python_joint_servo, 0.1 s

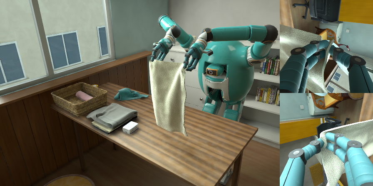R joints 151 54 -115 91 76 -53 -103, 684 -109 1222, 85 0 -52, -52 0 -85, 0, tips 0 -10 147, 12 6 147, -12 5 147. L joints 139 55 -97 89 -112 63 74, 690 97 1217, 85 0 -53, 53 1 85, 0, tips 0 10 145, 12 -4 146, -12 -3 146. Torso joints 436. Base. Camera 1610 655 1557, -66 -63 -40, -67 74 -6
right.servo_j([2.639, 0.948, -2.008, 1.580, 1.321, -0.921, -1.801])
right.gripper.move(0.000)
right.move_thumb(0.000, -0.010, 0.147)
right.move_index(0.012, 0.006, 0.147)
right.move_middle(-0.012, 0.005, 0.147)
left.servo_j([2.424, 0.958, -1.685, 1.546, -1.947, 1.100, 1.283])
left.gripper.move(0.000)
left.move_thumb(0.000, 0.010, 0.145)
left.move_index(0.012, -0.004, 0.146)
left.move_middle(-0.012, -0.003, 0.146)
torso.move(0.436)
base.move(0.000, 0.000, 0.000)

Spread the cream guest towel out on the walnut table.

right.move_thumb(0.000, 0.007, 0.139)
right.move_index(0.012, -0.007, 0.141)
right.move_middle(-0.012, -0.008, 0.141)
left.move_thumb(0.000, -0.001, 0.140)
left.move_index(0.012, 0.005, 0.143)
left.move_middle(-0.012, 0.004, 0.143)
